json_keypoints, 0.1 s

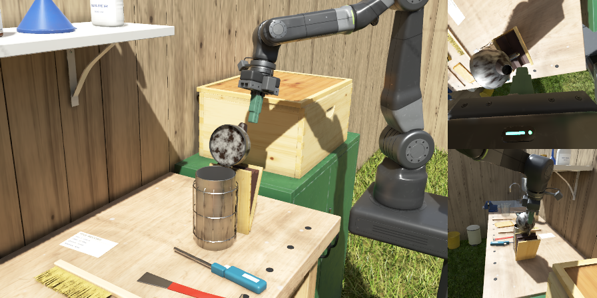R 406 309 269, -1 33 -94, -33 -89 -31, 0. Camera -159 1408 611, 48 -81 -33, -86 -52 2
{"arm": {"points": [407.3, 269.7, 382.5, 408.8, 318.2, 272.2, 402.2, 300.3, 266.1]}}

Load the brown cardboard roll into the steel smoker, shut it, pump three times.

{"arm": {"points": [415.9, 274.5, 358.2, 416.9, 324.9, 248.8, 410.7, 306.5, 242.2]}}
